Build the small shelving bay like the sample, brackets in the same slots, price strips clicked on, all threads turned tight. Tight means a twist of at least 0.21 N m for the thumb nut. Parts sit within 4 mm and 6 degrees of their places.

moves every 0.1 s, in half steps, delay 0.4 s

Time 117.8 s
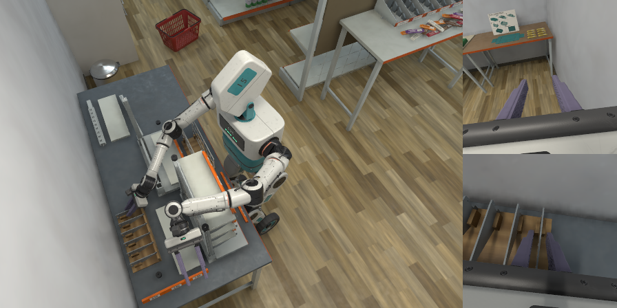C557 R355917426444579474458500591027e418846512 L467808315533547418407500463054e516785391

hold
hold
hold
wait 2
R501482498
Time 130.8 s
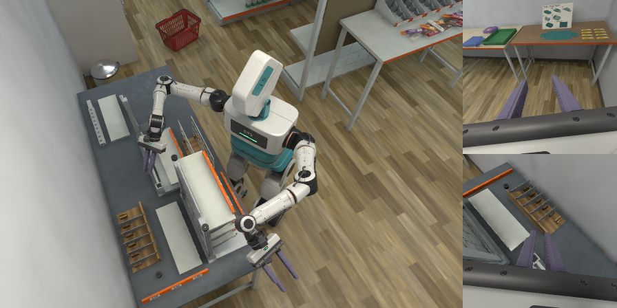C557 R391858453475579444409500542018e407820564 L549808312559547435426500433054e569785401

R451570436502536497500
R450568435502538501500
R450566435501538506500e512524400
R451564436502538508503
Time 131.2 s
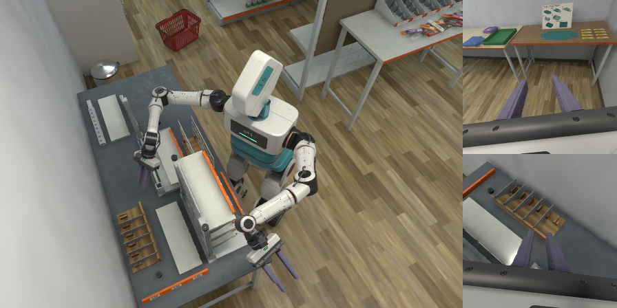C557 R381872440471582450418506557026e403825548 L549808312559547435426500433054e569785401

R455558441499534512500
R462556448499528512500
R473544465498522511500
R485534480499514509500
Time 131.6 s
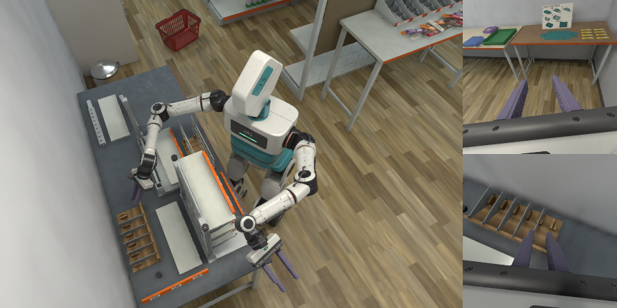C557 R371888425459583462437505578026e404832526 L549808312559547435426500433054e569785401

R491518492499506504500
hold
hold
hold
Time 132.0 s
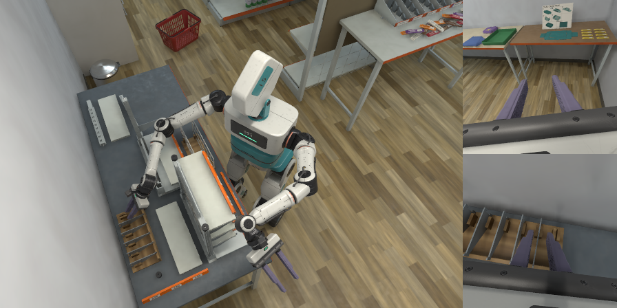C557 R363899414446580472455501589029e411837507 L549808312559547435426500433054e569785401

R498524499
R497548501
R497556501
R498550499
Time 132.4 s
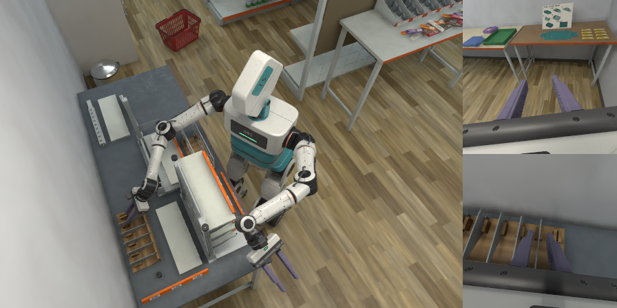C557 R362902413444579474458500591029e412838504 L549808312559547435426500433054e569785401

R500540500
R502528501
R502516501
hold
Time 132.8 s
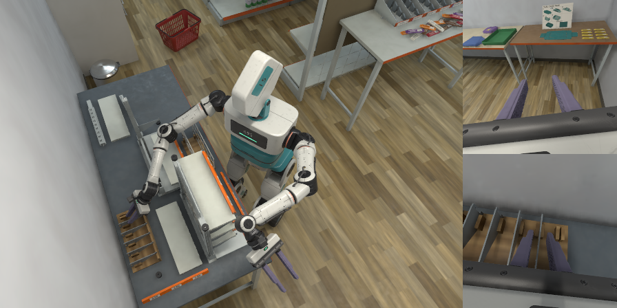C557 R361911413444579474458500591029e414842503 L549808312559547435426500433054e569785401

hold
R500498500500500500471
hold
hold
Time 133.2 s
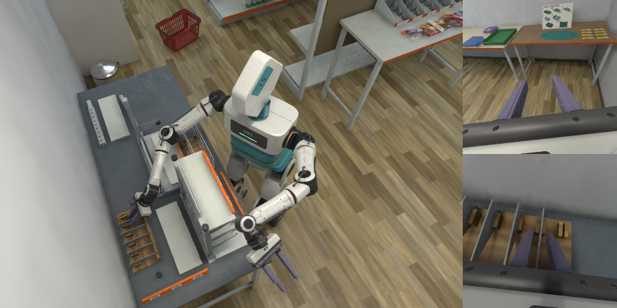C557 R361917413444579474458500591029e416845502 L549808312559547435426500433054e569785401

hold
hold
hold
hold
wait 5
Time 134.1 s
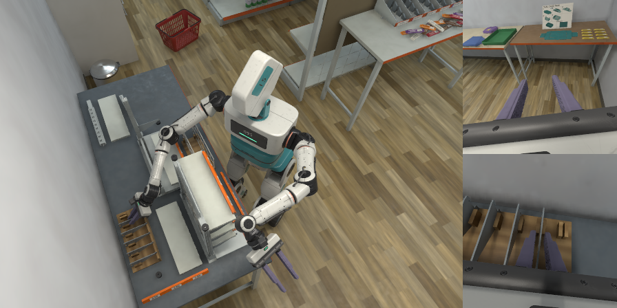C557 R361916413444579474458500591008e415845502 L549808312559547435426500433054e569785401

R500478500
R500456500
R502438504499494502500
R507430507499486502500
R510418514498472503500
R517410521498460503500
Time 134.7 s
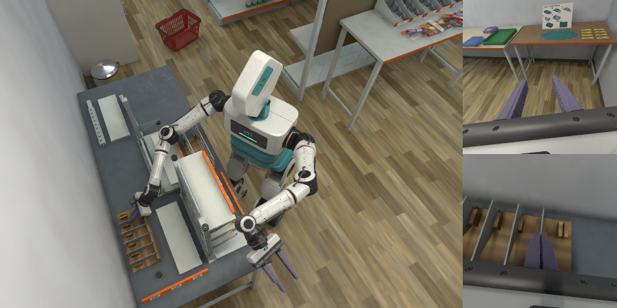C557 R361915413444579474457500591002e415844503 L549808312559547435426500433054e569785401

R522404522499458502500
R524404521501460498500e476452564
R524414518504468498500
R520426516505476496500
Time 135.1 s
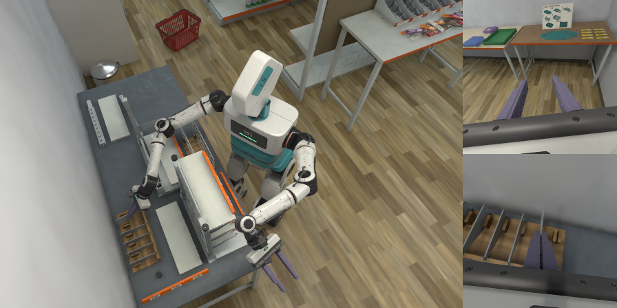C557 R363899415446577466447500585002e409838512 L549808312559547435426500433054e568785401

R515444510502486497500
R509460508501494498500
R504478505
hold
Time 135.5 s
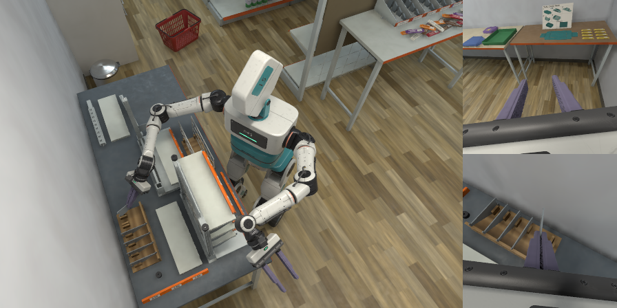C557 R367881419456577454427500568002e403829527 L549808312559547435426500433054e569785401

hold
hold
B497500496
B488500486
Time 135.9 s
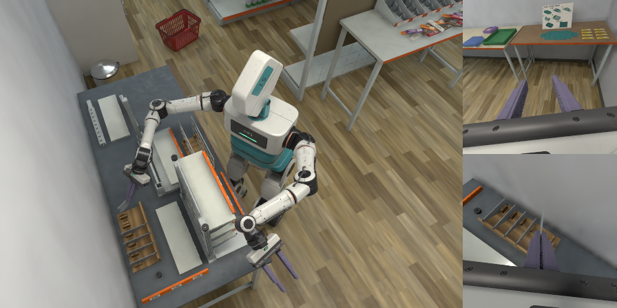C557 R370870422462579451421500561002e403825529 L549808312559547435426500433054e569785401

B475501471
R500496507 L498496506 B462501456
B452502444
R499498504 L498496503 B445503436
L499498502 B442504432
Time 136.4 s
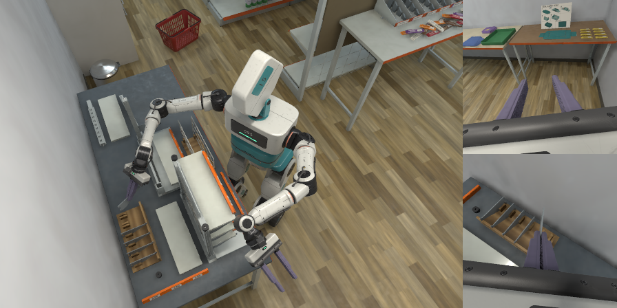C557 R369870426461579453422500563002e404825533 L546809313558547434425500434054e568785402

R502498501 B441504431
B444504433
B449503439
B457502450
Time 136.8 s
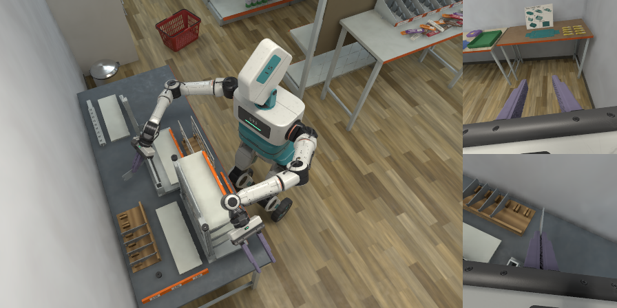C557 R369870463455579458431500573002e421825570 L529808327549547426417500445054e561785414

R501500496 B468501462
L501504496 B481501477
R497502493 L500504493 B493501491
L500504493
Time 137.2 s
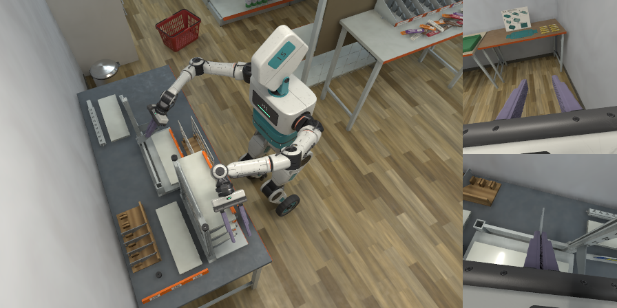C557 R381870525446579469450500587002e451825612 L505808356531547417406500465054e556785430

hold
hold
hold
hold
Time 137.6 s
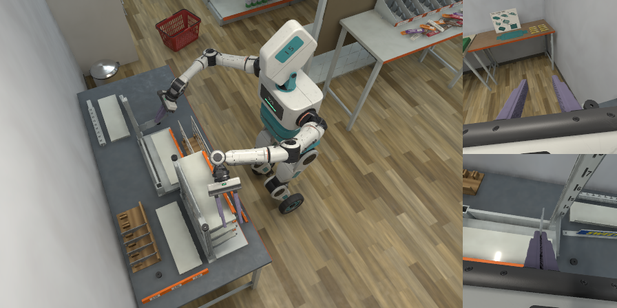C557 R388870545444579473457500590002e465825626 L498808366524547415404500473054e556785437

R501500498
hold
hold
hold
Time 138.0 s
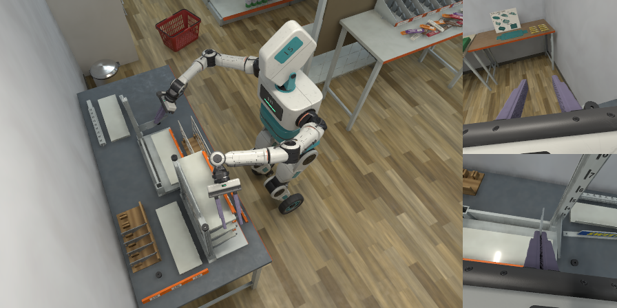C557 R387870544444579473457500590002e465825625 L498808366524547415404500473054e556785436

R484486523
R468470548
R463464555498502499500
R464466546
R470476530
R477484516
